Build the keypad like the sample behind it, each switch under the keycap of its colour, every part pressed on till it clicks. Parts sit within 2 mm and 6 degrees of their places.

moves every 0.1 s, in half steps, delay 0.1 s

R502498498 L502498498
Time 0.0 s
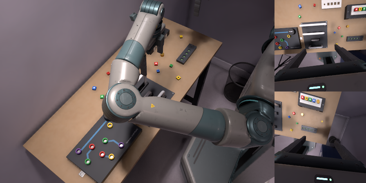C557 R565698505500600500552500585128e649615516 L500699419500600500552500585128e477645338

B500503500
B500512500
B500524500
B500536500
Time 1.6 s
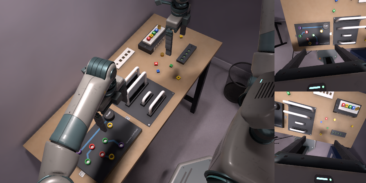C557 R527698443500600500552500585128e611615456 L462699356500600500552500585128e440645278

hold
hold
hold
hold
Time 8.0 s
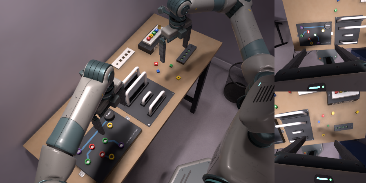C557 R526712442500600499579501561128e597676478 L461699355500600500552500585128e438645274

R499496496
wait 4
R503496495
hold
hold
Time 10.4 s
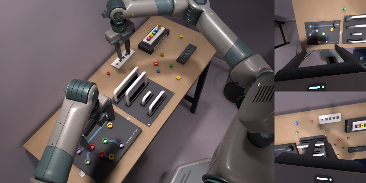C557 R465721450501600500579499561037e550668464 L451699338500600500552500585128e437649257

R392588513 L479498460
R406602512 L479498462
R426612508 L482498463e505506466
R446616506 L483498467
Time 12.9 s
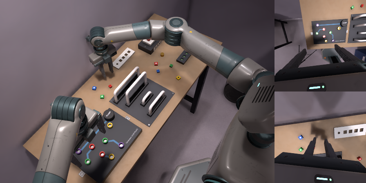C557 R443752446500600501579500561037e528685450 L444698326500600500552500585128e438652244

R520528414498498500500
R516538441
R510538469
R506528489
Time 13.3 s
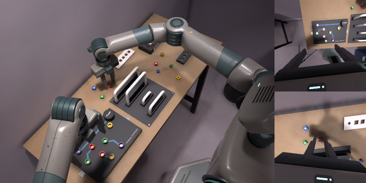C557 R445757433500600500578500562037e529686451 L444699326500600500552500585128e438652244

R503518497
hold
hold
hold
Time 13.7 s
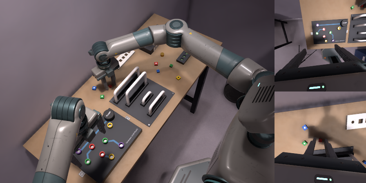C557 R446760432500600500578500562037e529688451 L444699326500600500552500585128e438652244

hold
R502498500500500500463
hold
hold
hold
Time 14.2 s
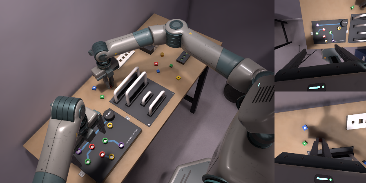C557 R446760432500600500578500562014e529688451 L444699326500600500552500585128e438652244

R504480499500502500500
R506446501500504500500
R511410504500510500500
R518380506500520500500
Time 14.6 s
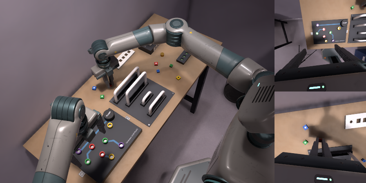C557 R446756432500600500579500561014e529687451 L444699326500600500552500585128e438652244

R531368512500528500500
R547366516500534500500
R569376526500536500500
R589392534500540500500
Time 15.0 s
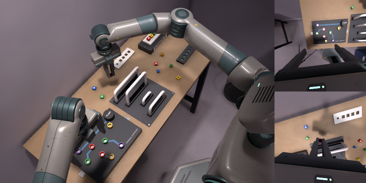C557 R452733435500600500589500546014e535674455 L444699326500600500552500585128e438652244

R608414544500542500500
R621440549500544498500
R632464553498544498500
R637482554498544498500
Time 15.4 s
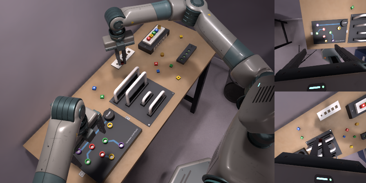C557 R468722441499600501596501526014e547669462 L444699326500600500552500585128e438652244

R639496555498546498500
R639504555500546498500e631504547
R639508555500546498500
R639512554500546498500
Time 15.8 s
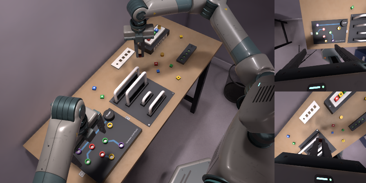C557 R490721450499600500600501501014e568669472 L444699326500600500552500585128e438652244

R639516554500546498500
R638522552500546498500
R636530552500544498500
R634536550500542498500
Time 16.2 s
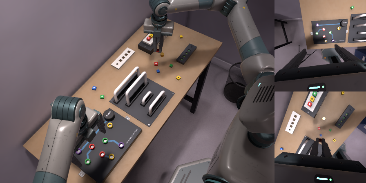C557 R515725460500600500596501472014e597673477 L444698326500600500552500585128e438652244

R628548550500540500500
R621562547500540500500
R607578542500538500500
R589594534500534498500
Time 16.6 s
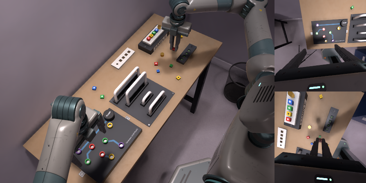C557 R532732468499600500589501454014e614677477 L444698326500600500552500585128e438652244

R564596523500526498500
R539586512500516500500
R522562505500510500500
R511534502
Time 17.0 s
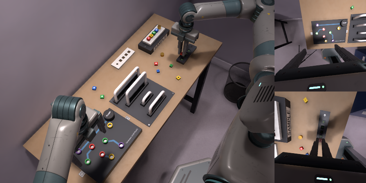C557 R543749472500600500581500441014e628683474 L444698327500600500552500585128e438652244

hold
R502502498
hold
hold
hold
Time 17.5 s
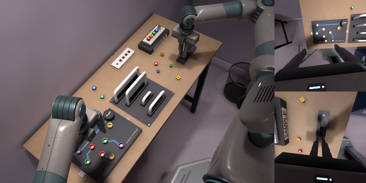C557 R543751472500600500580500440014e628684474 L444698327500600500552500585128e438652245

hold
R499498496
hold
R497498497
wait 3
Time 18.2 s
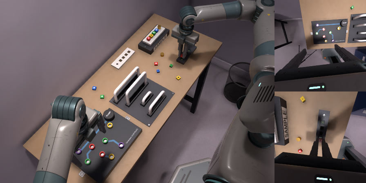C557 R543751472500600500580500440014e628684474 L444698327500600500552500585128e438652244

R502512498e498496500 Le498502502
R502524498
R502532498
R502530498
R502522498
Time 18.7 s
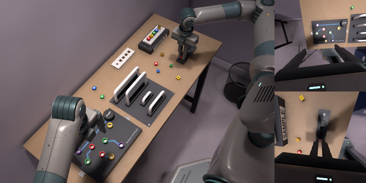C557 R543755472500600500580500440014e628684474 L444698327500600500552500585128e438652244

hold
hold
hold
hold
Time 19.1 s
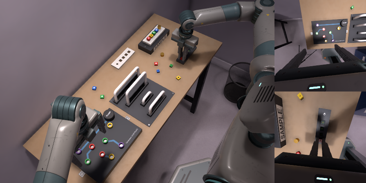C557 R543757472500600500580500440014e628684474 L444698326500600500552500585128e438652245

R502506498
R502512498
R502516498
R502520498500498500500
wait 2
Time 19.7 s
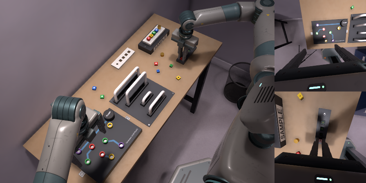C557 R543757472500600500580500441014e628685474 L444698326500600500552500585128e438652245

R502510498
R502502498
R502500498
hold
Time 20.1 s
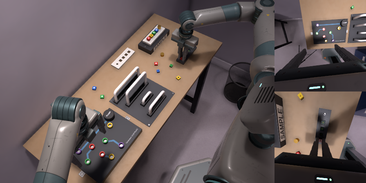C557 R543757472500600500581500441014e628685474 L444699326500600500552500585128e438652245

hold
hold
hold
hold
R502500498500500500523
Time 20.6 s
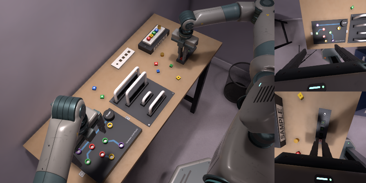C557 R543757472500600500581500441014e628685474 L444698326500600500552500585128e438652245

hold
hold
hold
R500480500500498502500
R500452508500492502500
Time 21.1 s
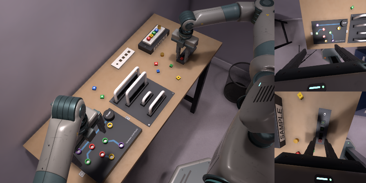C557 R543757472500600500581500441037e628685474 L444698327500600500552500585128e438652244

R502436528500482500500
R507442558502470500500
R507460580500460500500
R510478592500454500500
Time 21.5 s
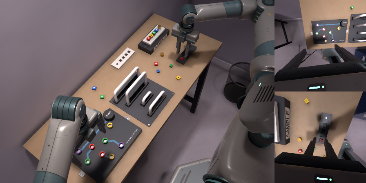C557 R543749476500600500585500448037e629683474 L444698326500600500552500585128e438652244

R510490594500450500500
R510498592502450500500
R510502592502450500500
R508504592502450500500e479496505
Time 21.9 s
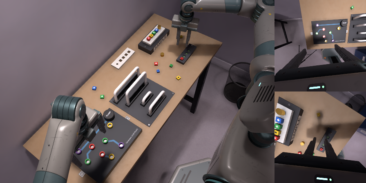C557 R545747493500600499597500476037e628683474 L444698327500600500552500585128e438652244

R509508596502450500500
R510514600502450500500
R510524592502458500500
R508532574502472502500
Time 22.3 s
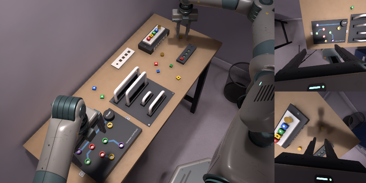C557 R546749507500600499600500500037e625683475 L444698327500600500552500585128e438651244

R504532548502484502500
R503520524
hold
hold
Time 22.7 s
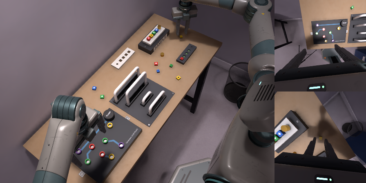C557 R547754517499600499599501513037e622684476 L444699327500600500552500585128e438651244

R502498498502500500500
hold
R502500498
R500512498502502500500
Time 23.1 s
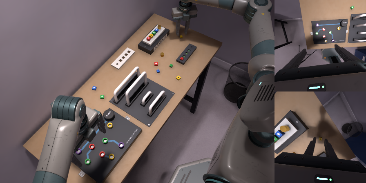C557 R547754517500600500599500513037e622684476 L444698327500600500552500585128e438651244

R502524498
R502530498
R502528498500502500500
R500518498
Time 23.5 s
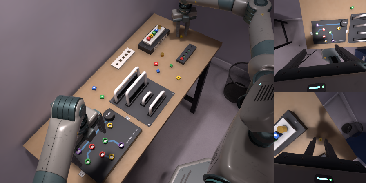C557 R547757517500600500599500512037e622685476 L444698327500600500552500585128e438651244

hold
hold
hold
hold
R502498498500500500463
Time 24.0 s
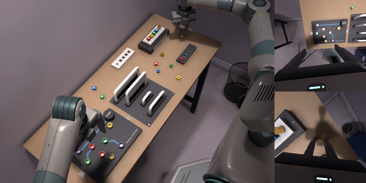C557 R547760518500600500599500512037e621686476 L444698327500600500552500585128e438651244

hold
hold
hold
R500482490500502500500
R501458475500508500500
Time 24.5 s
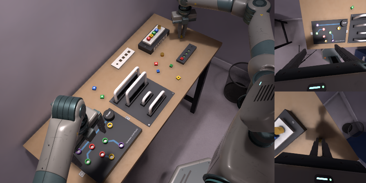C557 R547760518500600500599500512014e621686476 L444698327500600500552500585128e438651244

R501440447502524500500
R501438412500548500500
R503450383500570500500
R501466367498582500500
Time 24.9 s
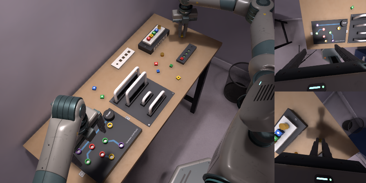C557 R547753511500600501600500500014e625684475 L444698327500600500552500585128e438651244

R503480362498584498500
R501492365498580498500
R503502381498564498500
R502510405498542500500
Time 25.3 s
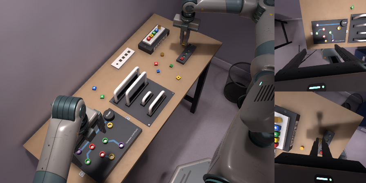C557 R547749487501600501588500452014e631684473 L444698327500600500552500585128e438651244

R502510436
R502508463
hold
R501500494
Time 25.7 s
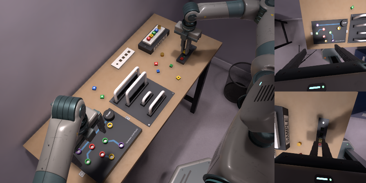C557 R547750478500600501581500441014e632684473 L444698327500600500552500585128e438651244

hold
hold
R499512496e494496501 Le500502502
R499526496
